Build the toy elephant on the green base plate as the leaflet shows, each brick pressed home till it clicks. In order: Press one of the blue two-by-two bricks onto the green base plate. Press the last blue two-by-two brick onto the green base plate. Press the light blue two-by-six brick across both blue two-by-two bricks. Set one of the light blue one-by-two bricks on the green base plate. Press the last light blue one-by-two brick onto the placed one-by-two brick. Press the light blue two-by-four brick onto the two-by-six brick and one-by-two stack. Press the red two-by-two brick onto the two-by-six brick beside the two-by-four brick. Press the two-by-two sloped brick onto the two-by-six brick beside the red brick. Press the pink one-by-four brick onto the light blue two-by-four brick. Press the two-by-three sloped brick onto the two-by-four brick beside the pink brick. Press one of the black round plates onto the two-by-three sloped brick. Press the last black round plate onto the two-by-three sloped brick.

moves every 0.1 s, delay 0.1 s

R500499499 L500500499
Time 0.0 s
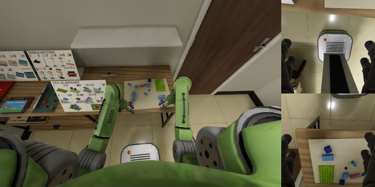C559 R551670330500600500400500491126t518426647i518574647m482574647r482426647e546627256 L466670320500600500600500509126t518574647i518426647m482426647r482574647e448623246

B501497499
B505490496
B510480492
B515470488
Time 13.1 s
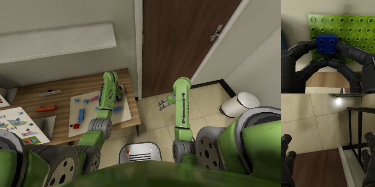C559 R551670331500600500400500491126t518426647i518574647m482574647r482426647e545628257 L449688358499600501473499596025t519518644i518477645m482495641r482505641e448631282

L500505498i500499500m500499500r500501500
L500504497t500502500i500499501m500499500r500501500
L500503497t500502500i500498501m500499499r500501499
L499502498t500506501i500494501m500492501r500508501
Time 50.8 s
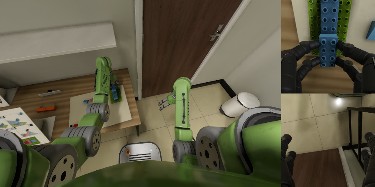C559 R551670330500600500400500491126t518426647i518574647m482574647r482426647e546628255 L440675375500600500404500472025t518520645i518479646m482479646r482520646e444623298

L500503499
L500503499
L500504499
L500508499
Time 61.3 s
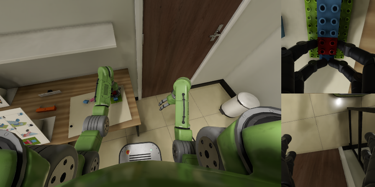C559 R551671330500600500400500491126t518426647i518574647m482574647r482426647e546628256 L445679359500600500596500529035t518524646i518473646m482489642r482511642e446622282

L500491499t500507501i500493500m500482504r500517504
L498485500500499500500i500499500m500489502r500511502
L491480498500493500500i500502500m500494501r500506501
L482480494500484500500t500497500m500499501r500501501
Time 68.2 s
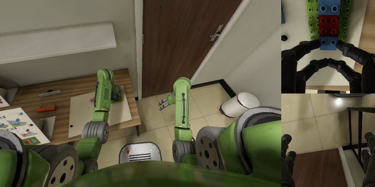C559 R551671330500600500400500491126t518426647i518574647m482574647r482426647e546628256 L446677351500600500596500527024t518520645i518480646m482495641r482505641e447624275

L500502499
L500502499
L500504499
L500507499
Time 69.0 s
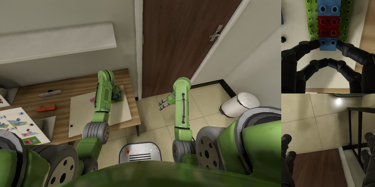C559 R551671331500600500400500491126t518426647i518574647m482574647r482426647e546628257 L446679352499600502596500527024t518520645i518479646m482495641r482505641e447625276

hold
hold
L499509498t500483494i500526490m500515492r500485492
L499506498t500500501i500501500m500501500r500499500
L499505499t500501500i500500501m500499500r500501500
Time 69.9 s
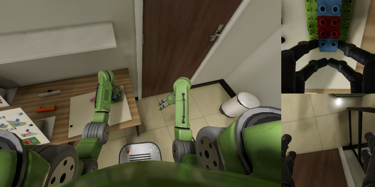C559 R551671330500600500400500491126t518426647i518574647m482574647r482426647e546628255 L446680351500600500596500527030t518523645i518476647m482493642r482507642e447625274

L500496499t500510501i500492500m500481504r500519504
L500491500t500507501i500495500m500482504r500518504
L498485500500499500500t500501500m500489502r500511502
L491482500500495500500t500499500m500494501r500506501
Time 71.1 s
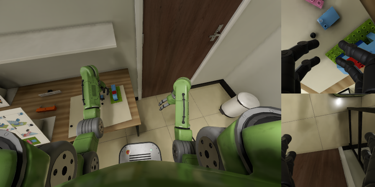C559 R551671330500600500400500491126t518426647i518574647m482574647r482426647e546628256 L422673353501600500532500595025t518522645i518481645m482482645r482518645e438625280

L467507502501453501500t500502501i500495502m500494502r500506502
L465508502501453501500
L464508502500456500500m500495501
L469507501500465500500
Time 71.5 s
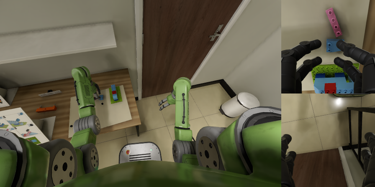C559 R551671330500600500400500491126t518426647i518574647m482574647r482426647e546628256 L407677354500600500464500593029t518523646i518478646m482478647r482522646e432626283

L477505501500476501500
L488502500500488501500
hold
hold
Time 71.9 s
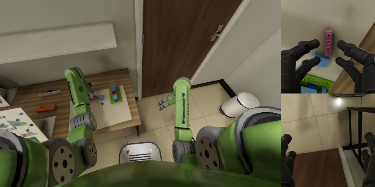C559 R551671330500600500400500491126t518426647i518574647m482574647r482426647e546628255 L399679355500600500438500578030t518523646i518477647m482477646r482523647e429626285

L501499499501500500500
hold
hold
L501507499500501500500
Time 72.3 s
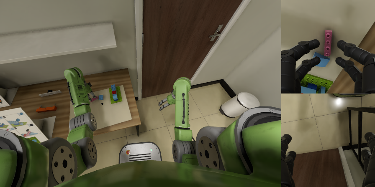C559 R551671330500600500400500491126t518426647i518574647m482574647r482426647e546628256 L399679355500600500438500578030t518523646i518477647m482477646r482523647e429626284

L502515499500502500500
L501517499
L500515500t500498500i500503500m500502500r500497500
L500513499t500496500i500505500m500505500r500495500
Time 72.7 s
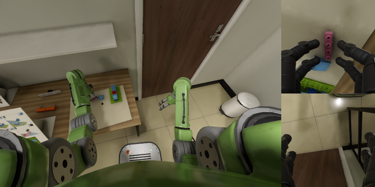C559 R551671330500600500400500491126t518426647i518574647m482574647r482426647e546628256 L399685355500600500439500579030t518523646i518477647m482477646r482523647e430627284

L501510499t500496500i500505500r500495500
L501507499t500496500i500505500m500505500r500495500
Lt500496500i500505500m500505500r500495500
L500501499t500496500i500505500m500505500r500495500
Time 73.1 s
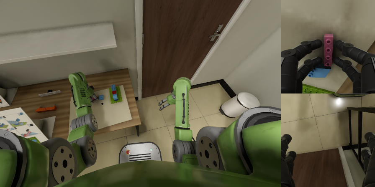C559 R551671330500600500400500491126t518426647i518574647m482574647r482426647e546628256 L399689355500600500439500579019t518518646i518483647m482483646r482517647e430628284

L500501499t500496500i500505500m500505500r500494500
Lt500496500i500505500m500501500r500497500
Lt500495498i500509497m500508497r500491497
Lt500483492i500526486m500526487r500474486
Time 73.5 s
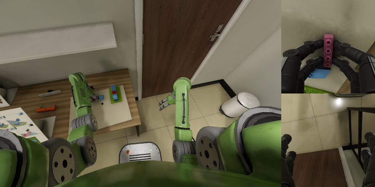C559 R551671330500600500400500491126t518426647i518574647m482574647r482426647e546628256 L399689355500600500439500579012t518514647i518486647m482486647r482514647e430628284

Lt500473484i500540473m500540474r500460473
Lt500470481i500543468m500543469r500457468
Li500542469m500542470r500457469
L501497499t500471482r500458470
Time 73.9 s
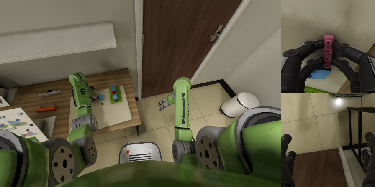C559 R551671330500600500400500491126t518426647i518574647m482574647r482426647e546628255 L399689355500600500439500579009t518512645i518488646m482487646r482512646e430628284

L503489500t500472483
L507480501500501500500
L520474506500504500500
L535473510499508500500
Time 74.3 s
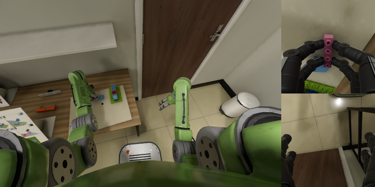C559 R551671330500600500400500491126t518426647i518574647m482574647r482426647e546628256 L403682356500600501441500581009t518512645i518488646m482487646r482512646e431627284

L547474514499512500500
L552476516500515500500
L555479516500516500500
L555481516500515500500
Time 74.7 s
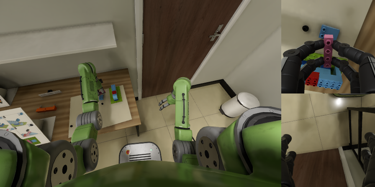C559 R551671330500600500400500491126t518426647i518574647m482574647r482426647e546628256 L421673362500600500456500590009t518512645i518488646m482487646r482512646e436625287

L549485515500512499500
L539491512500509499500
L525501507
L512508503
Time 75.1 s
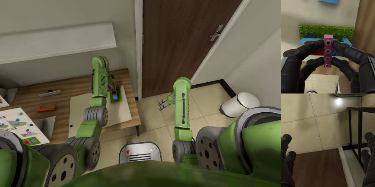C559 R551671330500600500400500491126t518426647i518574647m482574647r482426647e546628255 L440668368499600500471500596009t518512645i518488646m482487646r482512646e444621292

L503507499
L500502499
hold
hold
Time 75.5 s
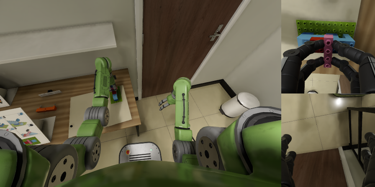C559 R551671330500600500400500491126t518426647i518574647m482574647r482426647e546628255 L442671369500600500471500596009t518512645i518488646m482487646r482512646e445622293

L500501500500501500500
L499503500
L499503499
L500503499
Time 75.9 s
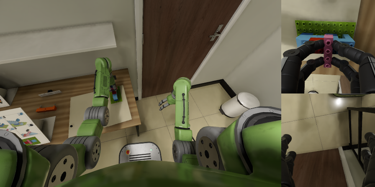C559 R551671330500600500400500491126t518426647i518574647m482574647r482426647e546628255 L441672369500600500472500596009t518512645i518488646m482487646r482512646e445622293

L500503499
L500503499
L500505499
L500506499
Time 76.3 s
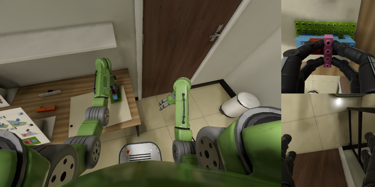C559 R551671330500600500400500491126t518426647i518574647m482574647r482426647e546628256 L441673369500600500472500596009t518512645i518488646m482487646r482512646e445622293

L500507499
L500507499
hold
hold
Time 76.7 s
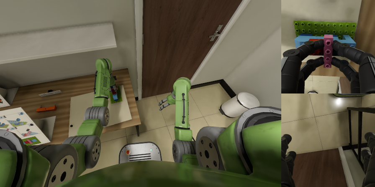C559 R551671330500600500400500491126t518426647i518574647m482574647r482426647e546628257 L441674370500600500472500596008t518512645i518488646m482487645r482512646e445622294

hold
L500506499t500485493i500524488m500524488r500476488
L500505499t500501500i500501500m500501500r500499500
L500504498500500500500i500499500m500499500r500501500
L500504498t500501500r500501500
L500502499t500501500i500499500m500499500r500501500
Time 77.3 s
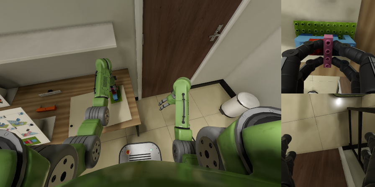C559 R551671330500600500400500491126t518426647i518574647m482574647r482426647e546628256 L441674369500600500472500596013t518514645i518485646m482485646r482514646e445623293

Lt500502500i500499500m500499500r500502500
L500498498t500508501i500492500m500493500r500509500
L500496498t500509501i500491500m500492500r500508500
L500490499t500505501i500494500m500494500
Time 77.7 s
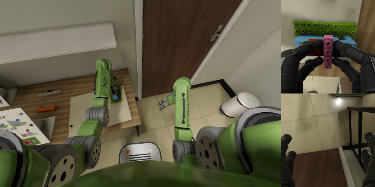C559 R551671330500600500400500491126t518426647i518574647m482574647r482426647e546628255 L441674369500600500472500596019t518518646i518483646m482483646r482517646e445623292

L498485499500499500500
L490483497500490500500
L480484495500480500500t500503500i500497500m500497500r500504500
L472489494500468500500t500508500i500492500m500492500r500508500
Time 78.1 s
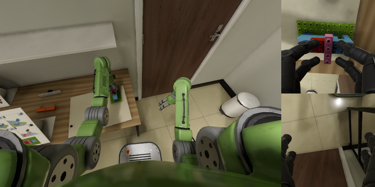C559 R551671330500600500400500491126t518426647i518574647m482574647r482426647e546628255 L439668368500600500463500593030t518523647i518477646m482477646r482523646e443621292

L469494494500458500500
L469498494500454500500
L470499494500453500500r500502500
L471503494500453500500
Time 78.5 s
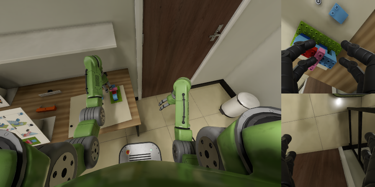C559 R551671330500600500400500491126t518426647i518574647m482574647r482426647e546628256 L428666366500600500421500562045t518530647i518470646m482469646r482530646e439622292

L472508494500453500500
L475518495500456500500
L479525496500462500500
L487527496500476500500
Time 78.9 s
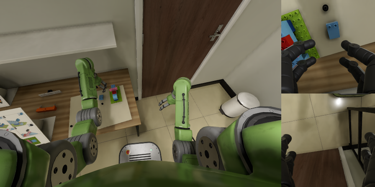C559 R551671330500600500400500491126t518426647i518574647m482574647r482426647e546628256 L415672364500600500400500492046t518531647i518469646m482469646r482531646e434626291

L494522498
L499512499
hold
L501499499
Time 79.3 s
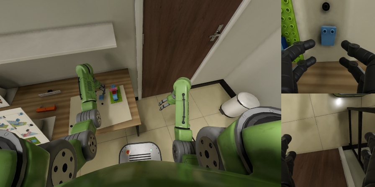C559 R551671330500600500400500491126t518426647i518574647m482574647r482426647e546628255 L412679363500600500403500478046t518531647i518469646m482469646r482531646e434627290

hold
hold
hold
L500507499500501500500
L501515499500502500500
